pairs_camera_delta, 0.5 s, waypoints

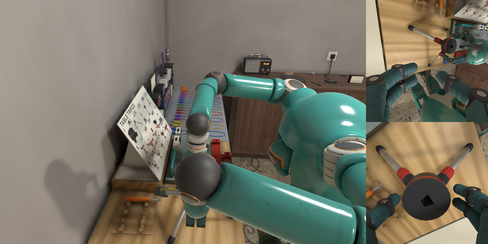R 41 218 852, -2 90 43, 84 24 -48, 81, tips 0 -50 145, 12 47 147, -12 47 146. L 33 192 580, 4 46 89, 8 -89 46, 28, tips 0 23 145, 12 -22 147, -12 -22 147. Base. Camera 747, 1 -88 -47

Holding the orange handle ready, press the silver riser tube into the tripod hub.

R: position x=+0 y=-27 z=-7 grip=-10 thumb thumb_x=+0 thumb_y=+9 thumb_z=+0 index index_x=+0 index_y=-7 index_z=+0 middle middle_x=+0 middle_y=-7 middle_z=+0 | L: position x=-16 y=+3 z=+27 rotation rx=-0.9 ry=-0.4 rz=+0.1 grip=+1 thumb thumb_x=+0 thumb_y=+0 thumb_z=+0 index index_x=+0 index_y=+0 index_z=+0 middle middle_x=+0 middle_y=+0 middle_z=+0 | base forward=+0 left=+0 turn_left=+0.0
